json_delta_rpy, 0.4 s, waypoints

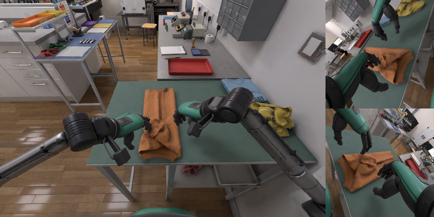R 379 -78 1004, 2 2 -100, 79 61 3, 40, tips 15 20 124, 21 74 125, 4 75 125, -13 74 122, -28 77 109. L 348 80 983, 11 -9 -99, -78 61 -14, 69, tips 15 -5 124, 21 -88 125, 4 -90 125, -12 -89 122, -28 -95 107. Base. Head 0 44. Camera 100 0 1395, 69 0 -72, 0 -100 0

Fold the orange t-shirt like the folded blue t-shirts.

{"right": {"position": {"x": -43.3, "y": 15.1, "z": -48.7}, "rotation": {"roll": 0.0, "pitch": 0.1, "yaw": -0.2}, "grip": 0.42, "thumb": {"thumb_x": 0.2, "thumb_y": 0.5, "thumb_z": 0.0}, "index": {"index_x": 0.0, "index_y": 0.1, "index_z": 0.0}, "middle": {"middle_x": 0.0, "middle_y": 0.1, "middle_z": 0.0}, "ring": {"ring_x": 0.0, "ring_y": 0.1, "ring_z": 0.0}, "little": {"little_x": 0.0, "little_y": 0.2, "little_z": 0.0}}, "left": {"position": {"x": -18.6, "y": 0.3, "z": -26.9}, "rotation": {"roll": 3.3, "pitch": 3.7, "yaw": 3.0}, "grip": 0.48, "thumb": {"thumb_x": 0.0, "thumb_y": -15.1, "thumb_z": 0.1}, "index": {"index_x": 0.0, "index_y": 9.7, "index_z": 0.0}, "middle": {"middle_x": 0.0, "middle_y": 8.7, "middle_z": 0.1}, "ring": {"ring_x": 0.0, "ring_y": 12.7, "ring_z": 0.0}, "little": {"little_x": 0.5, "little_y": 16.4, "little_z": 2.2}}, "base": {"forward": -0.1, "left": 0.0, "turn_left": 0.0}}
